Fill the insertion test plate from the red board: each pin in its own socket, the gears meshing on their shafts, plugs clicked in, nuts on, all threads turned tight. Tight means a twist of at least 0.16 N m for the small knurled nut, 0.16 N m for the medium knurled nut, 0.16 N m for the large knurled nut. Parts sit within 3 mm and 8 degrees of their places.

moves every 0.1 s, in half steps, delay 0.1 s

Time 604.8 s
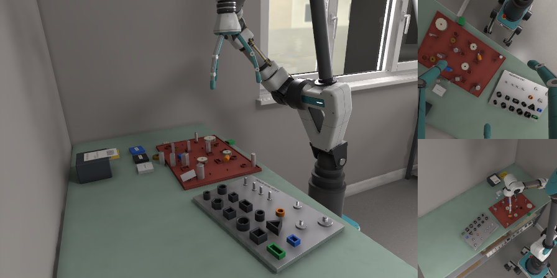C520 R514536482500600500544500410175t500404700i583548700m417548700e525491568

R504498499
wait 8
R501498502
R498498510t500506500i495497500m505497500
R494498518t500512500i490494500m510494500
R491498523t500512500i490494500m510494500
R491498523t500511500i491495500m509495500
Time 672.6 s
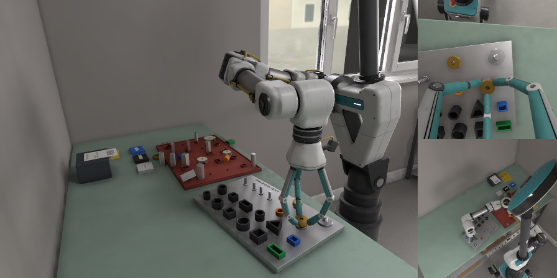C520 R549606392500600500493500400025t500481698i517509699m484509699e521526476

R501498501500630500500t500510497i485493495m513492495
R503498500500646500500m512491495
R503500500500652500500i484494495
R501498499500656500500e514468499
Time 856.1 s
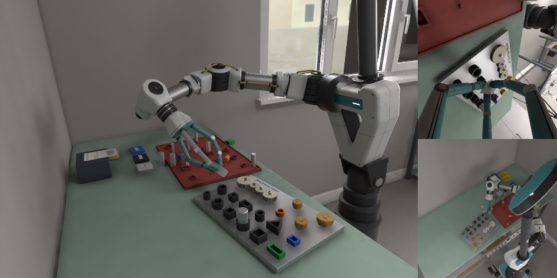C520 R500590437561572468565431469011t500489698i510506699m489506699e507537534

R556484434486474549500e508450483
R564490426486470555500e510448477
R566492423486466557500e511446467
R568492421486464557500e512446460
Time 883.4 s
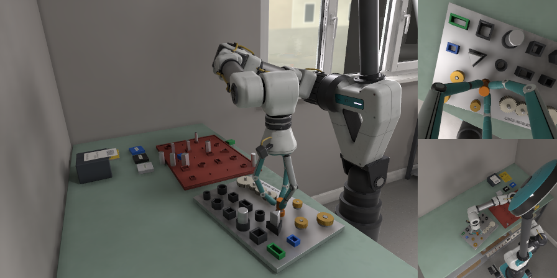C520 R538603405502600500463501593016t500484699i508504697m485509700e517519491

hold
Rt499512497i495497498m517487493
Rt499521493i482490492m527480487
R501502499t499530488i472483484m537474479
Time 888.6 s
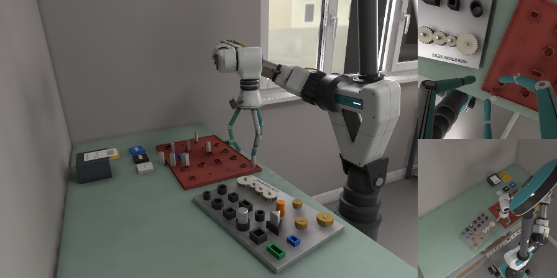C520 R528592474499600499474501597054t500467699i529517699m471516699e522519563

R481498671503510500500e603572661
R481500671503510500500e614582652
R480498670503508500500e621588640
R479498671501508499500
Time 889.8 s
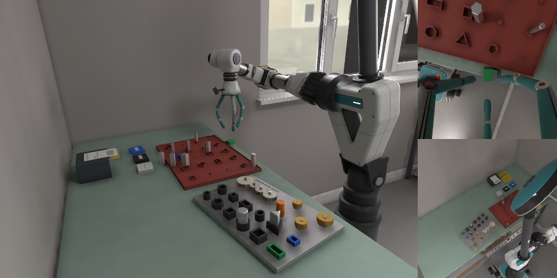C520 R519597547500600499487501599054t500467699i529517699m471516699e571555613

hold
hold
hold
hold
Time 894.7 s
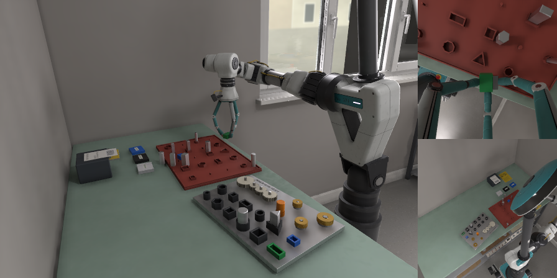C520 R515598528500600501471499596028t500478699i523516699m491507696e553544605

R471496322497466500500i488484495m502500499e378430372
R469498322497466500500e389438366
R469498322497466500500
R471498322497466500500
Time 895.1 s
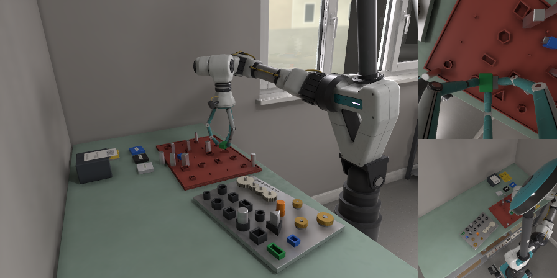C520 R509598500500600501454499589028t500478699i523515699m491507696e533531585

R470498320497466500500
R470498320497466500500e428480340
R470498320499466501500m501500500e441482335
R471498322499466501500
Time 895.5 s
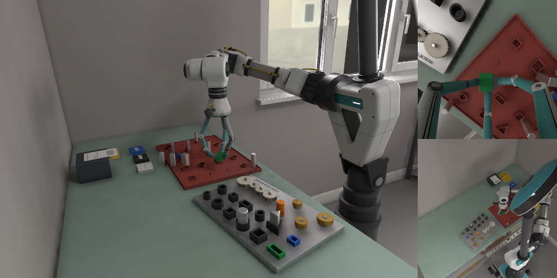C520 R503598473501600501439500579028t500478699i523515699m491507696e518525560

R471500322499466501500
R470498323499466501500
R470498323499466501500
R469498322499466501500
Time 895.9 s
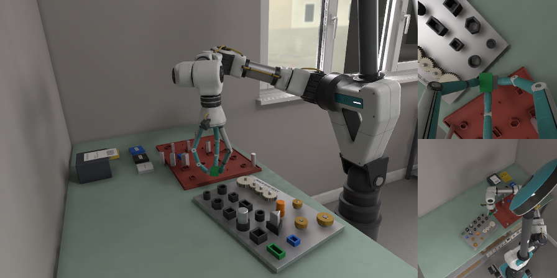C520 R498598445501600501426500567029t500478699i523515699m491507696e511524533

R469498322497466500500
R469498322496466502500
R470502326497466503500i487485495m500500501
R474520340497470503500
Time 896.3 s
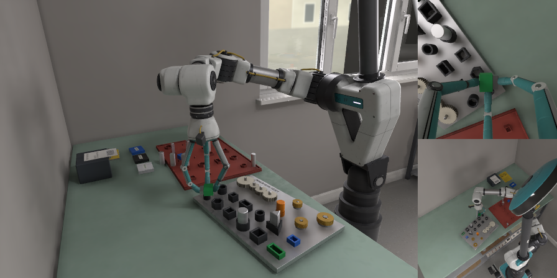C520 R492598418502600501415501552029t500478699i523515699m491507696e511527504

R478542362497474503500
R485558403499482501500i487486495m504497498
R490562445499488501500
R496546478i487485495m500499499
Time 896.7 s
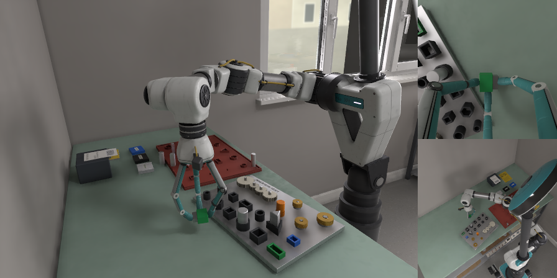C520 R488605394502600501408501538028t500478699i523515699m491506697e518536477

R498526493
hold
hold
R503498500499500501500
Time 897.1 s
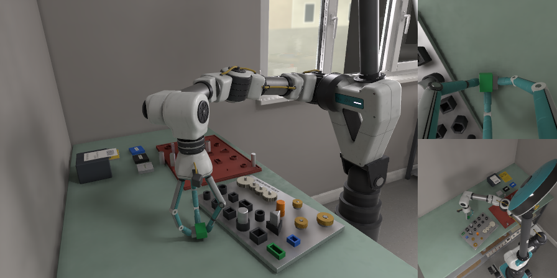C520 R487609392501600500407501536029t500477699i523515699m490506696e518538476

Rm501500500
hold
R503498500
hold
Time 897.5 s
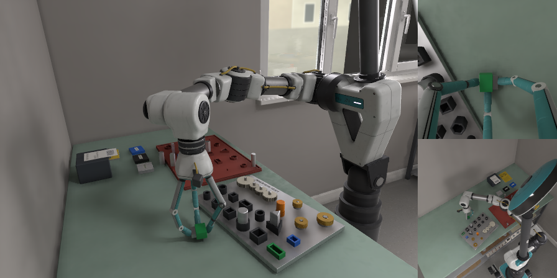C520 R487609392501600500407501536029t500477699i523515699m490507697e518537477

R506502500
R507504498
R508506497501502501500m501501500
R508508497
R507510498i486486495m503497499
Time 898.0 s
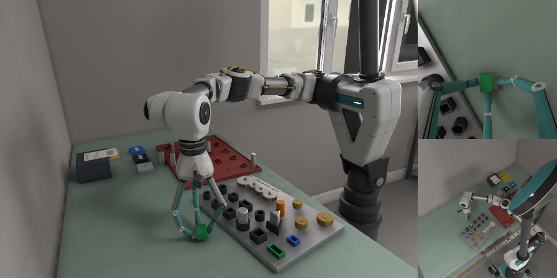C520 R488610392500600500407500537029t500478699i523515699m490507697e518538477

R506510500
R503512500i487485495m500499500
R503510500
hold
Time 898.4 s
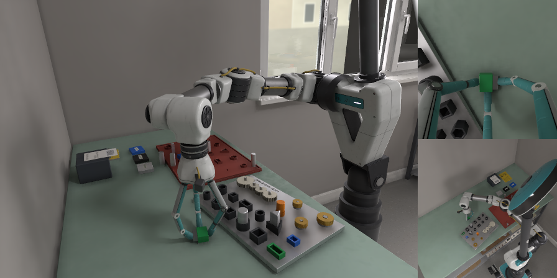C520 R488612392500600500407500537029t500477699i523516699m490507697e518539476

hold
R503502500
Rm501500499
hold
hold
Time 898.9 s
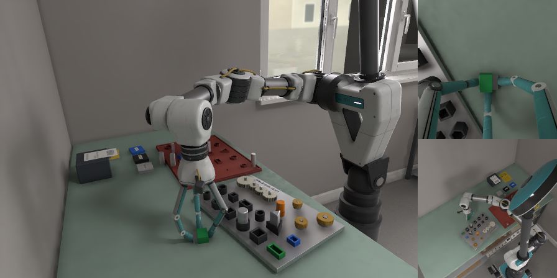C520 R488613392500600500407500537029t500477699i523516699m490507696e518539477

Rt500505499i494492498m501500500
Rt500501500i500500501m500500501
R503500500500500500500t500499500i501500500m499500500
Rt500498500i501500500m498501500
R503500500t500498500i502500500m497501500
Rt500497500i502501500m497502500
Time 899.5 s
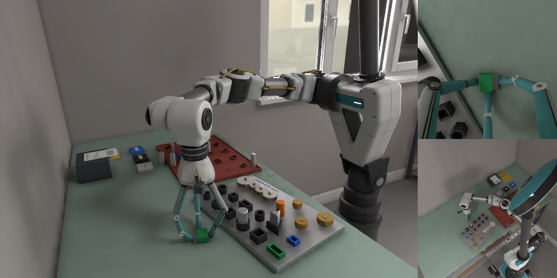C520 R488613392500600500407500537034t500475699i524517699m488508697e518539477

Rt500492500i509503500m487507502
Ri510503500m486508502
Ri509503500m488506502
Ri506501500
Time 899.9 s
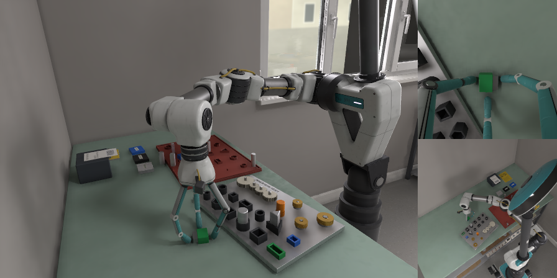C520 R488613392500600500407500537054t500467699i533519699m476515699e518539477

R504492498t500502500i497498500m499500501
R506478500499504504500i496498500
R510468498496510513500e498468511
R517464499494518524500i496498500e497448521
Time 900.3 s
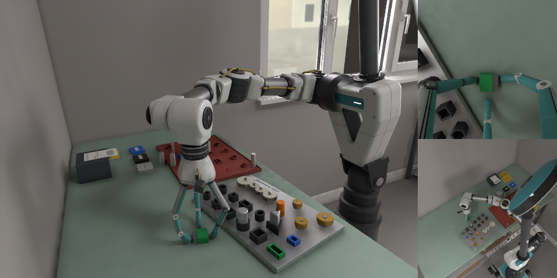C520 R488612392499600500408499538054t500469699i532518699m473516700e518539477

R524468497492526533500i496498500
R528470498489530539500t500502500i498499500m502498499
R530472497487534542500t500499500i498499500m499500500
R531472498484534545500t500499500m499500500
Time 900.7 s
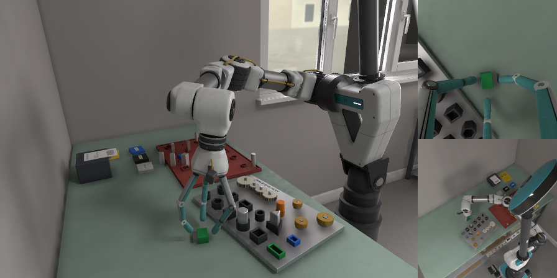C520 R490607391482598497415485550049t500470699i528517699m474515699e517529481

R530474497481534545500
R531474495480532544500
R531474495478532542500
R528476496477530541500
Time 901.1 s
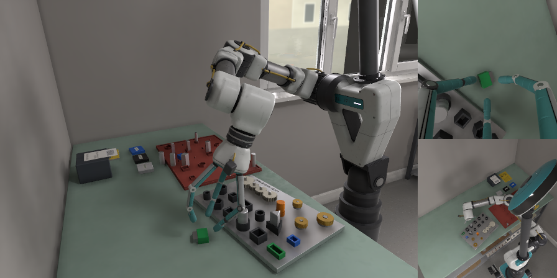C520 R493602391458590493430472566050t500468699i527516699m473515700e521518483

R524480497478526537500
R521484497482520529500
R514488499488514519500
hold
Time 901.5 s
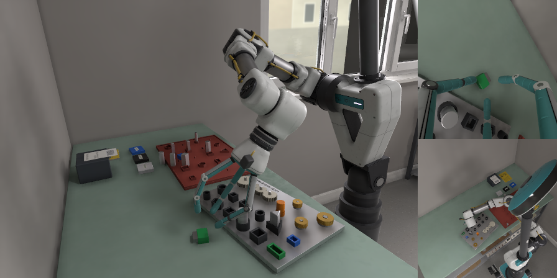C520 R495599390440580491446469578050t500468699i527516699m473515700e526510480

hold
hold
R501498499
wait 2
R494512497499500501500
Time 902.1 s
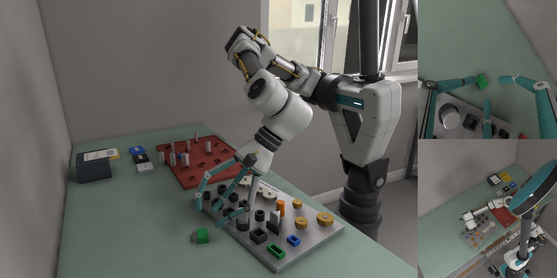C520 R495598390438578491449468580050t500468699i527516699m473515700e528509479

R484526497
R477538496499502501500
R474542493
R477540496
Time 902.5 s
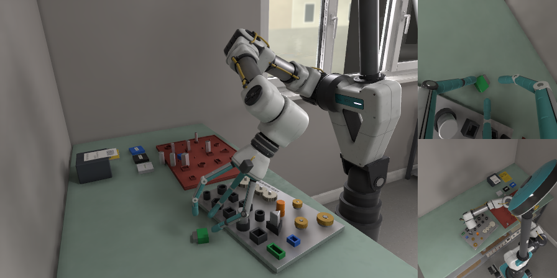C520 R492602390438578491449469580050t500468699i527516699m473515700e527511478

R480534495
R487524496
hold
hold
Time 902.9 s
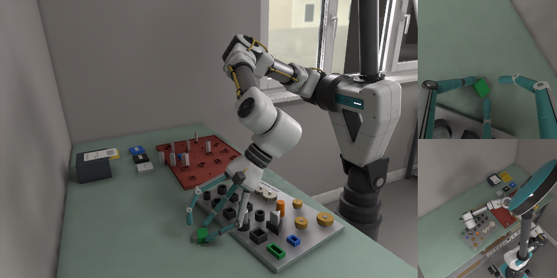C520 R489608389437578491450469581050t500468699i527516699m473515700e525515477

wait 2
R503500500
R503504500
R503508500
R501510501
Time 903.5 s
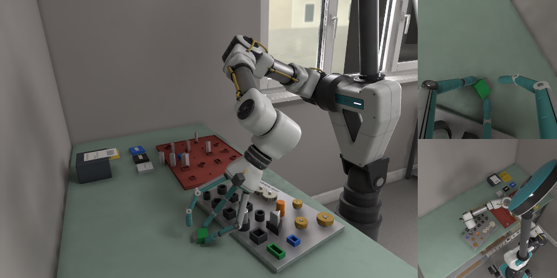C520 R489608389437577491450469580050t500468699i527516699m473515700e525515477

R501510501
R501510501
R503508500
R501506499
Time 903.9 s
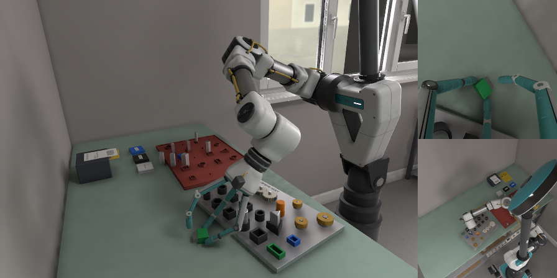C520 R489610389437577491450469580050t500468699i527516699m473515700e525516477

hold
hold
Rt500502500i498499500m502499500
Rt500504500i496498500m504497500
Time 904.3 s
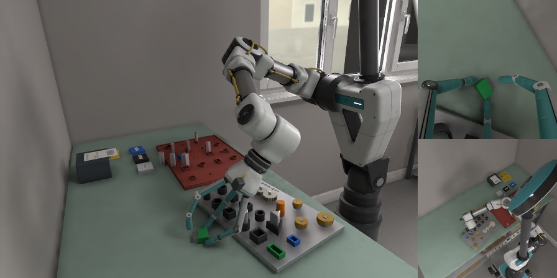C520 R489611389437577491450469580049t500469699i527516699m474516699e525517476

Rt500504500i496498500
R503500500t500504500i496497500m504497500
Rt500504500i496497500m504498500
Rt500499500i496498500m500501500
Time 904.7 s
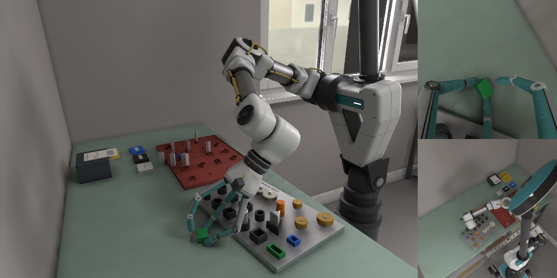C520 R489611389437578491450469581040t500473699i522513699m477513700e525517476

Ri496498500m499500500
Ri496498500
Ri496498500
Ri496498500
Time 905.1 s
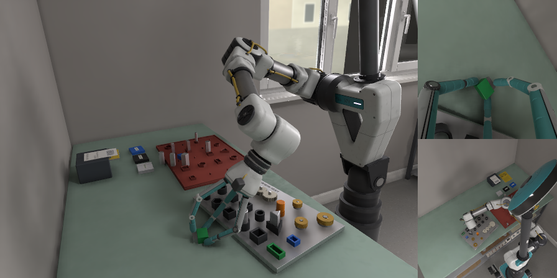C520 R489611389437577491450469581036t500473699i517510699m477514700e525517476

Ri496498500
Ri496498500
Ri496498500
Ri496498500
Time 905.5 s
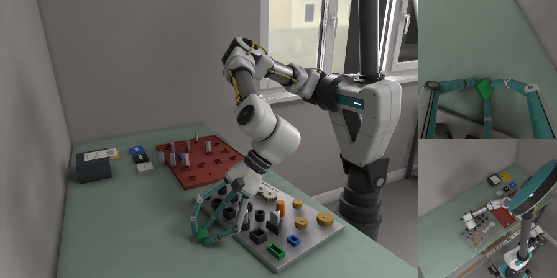C520 R489611389437577491450469581033t500473699i512507699m477514700e525517476

Ri496497500
Ri496497500
Ri496497500
Rt500502500i497498499m504497499
Rt500504499i495497497m506496498
Rm507496498
R501500499m505497499
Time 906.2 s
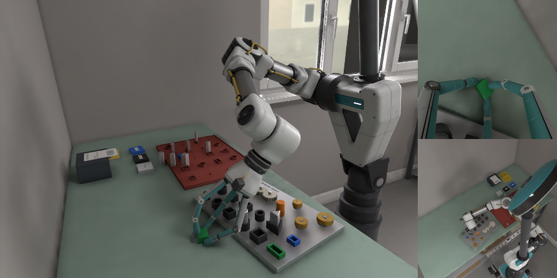C520 R489611389437577491450469580027t500474699i507504699m478513699e525517476

Ri497498499
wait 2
R503488500496504496500t500505499i494497498m507495498
R501478501488508492500t500506499i493496498m508494498
R499476504475520483500
R495480506460530473500i497498499
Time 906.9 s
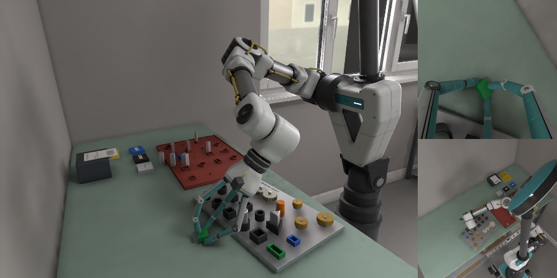C520 R489610389439578490450471582024t500474699i505503698m479513699e524517477

R493488507450540463500i499499499m508493497
R492490509447546458500t500506498m507492497
R494492510446550455500e454534585
R494492510446550452500e457538585
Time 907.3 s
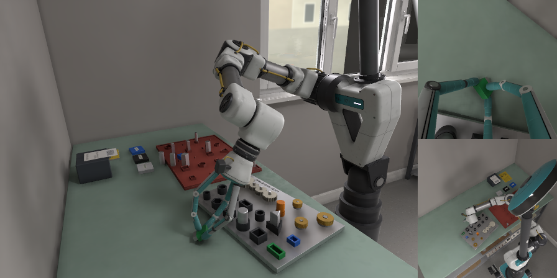C520 R489609390449584482464499593023t500474699i504502697m480513699e518519487

R494492510449552449500t500506499i499500501m506491498
R492494509450552448500
R492494509456554444500
R492494509457554443500
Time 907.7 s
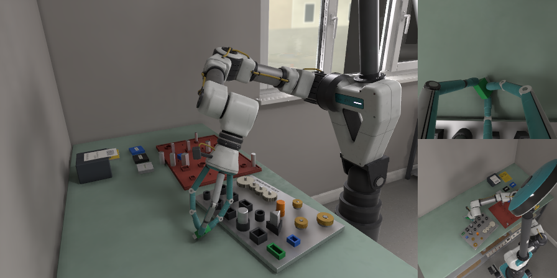C520 R488608391465589469495531595023t500474699i504502698m480513699e512524500

R492494509461552441500m506491497
R494496510463552440500
R492496509467552438500
R492496509469552435500t500507498i500501499m506491497
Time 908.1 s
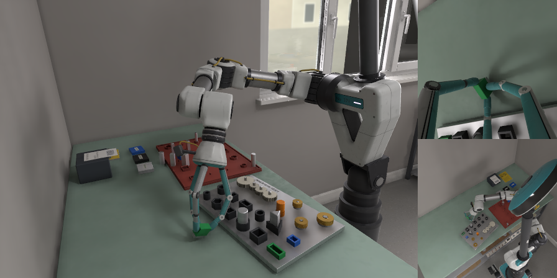C520 R488607391482588457533547582023t500474699i503502698m479512699e508534511

R492496509472550435500
R493498507475546438500
R496498507481536449500
R496498504488528460500t500505499i498498499m506494498
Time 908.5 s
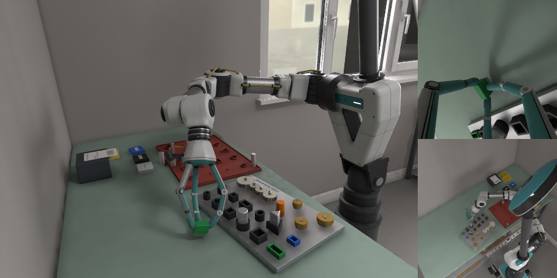C520 R488607392499584445568541561023t500475698i503503697m479512699e506544519

R499498501493516475500t500503500i500499500m505495499
Ri501500500m505494498
R503498500497504495500t500505499i499500500m506493498
Ri499499500m505494498
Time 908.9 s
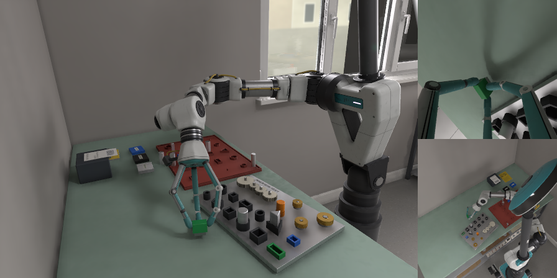C520 R488607392507580440581530550024t500474699i504502697m479513699e505549522

Rt500505499i499500500m504495499
Ri501500500m504494498
Rt500506498i498499499m506493497
R501502499501502499500t500507498i496498498m507492497
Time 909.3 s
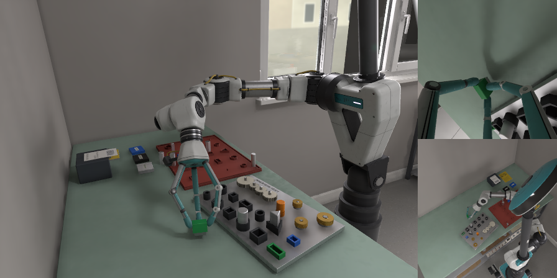C520 R488607392507579440582530549024t500474699i503502698m479513699e505549523

R503506500501502496500t500506499i499499500m505493498
R503510500501504496500t500506499i498499500m507492498
R503510500
R503512500i498499499
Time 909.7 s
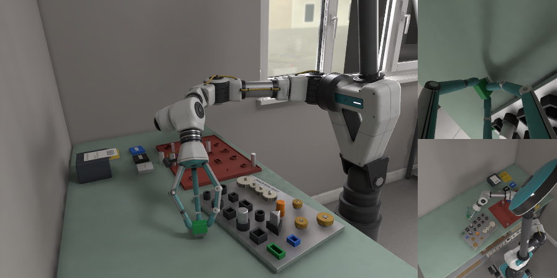C520 R488608392507580440583529548023t500474699i503502697m479513699e505550523

R503512500
hold
hold
R501500499
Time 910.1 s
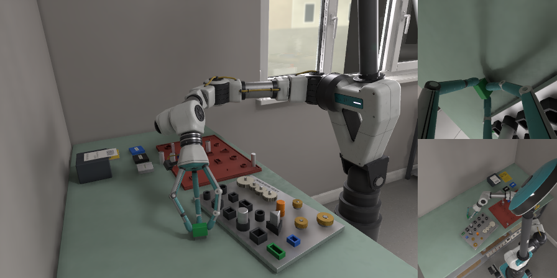C520 R488610393507580440583528547023t500474699i503502697m479513699e505551523

hold
hold
hold
Rt500505499i499499500m505494499
Rt500502500i500499500m502498500
